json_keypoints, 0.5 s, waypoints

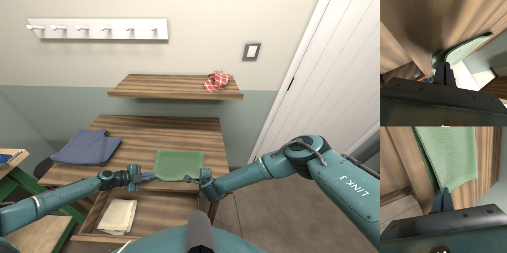R 485 -34 791, 64 11 -76, 77 0 64, 3. L 484 213 795, 47 -69 -56, 77 1 64, 2. Base. Head 3 40. Camera 114 5 1435, 76 4 -64, 5 -100 0
{"right": {"points": [408.5, -48.0, 882.6, 476.3, -34.4, 783.9, 493.6, -34.3, 798.5]}, "left": {"points": [428.0, 295.6, 861.9, 493.0, 213.5, 802.3, 475.7, 213.2, 788.0]}, "base": [0.0, 0.0, 0.000], "head": [0.052, 0.700]}

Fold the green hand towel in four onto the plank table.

{"right": {"points": [406.4, -49.6, 883.2, 468.1, -36.2, 779.4, 497.0, -36.1, 803.5]}, "left": {"points": [426.7, 295.6, 862.7, 495.1, 213.4, 805.9, 469.9, 213.0, 785.4]}, "base": [0.5, -0.2, 0.000], "head": [0.054, 0.712]}
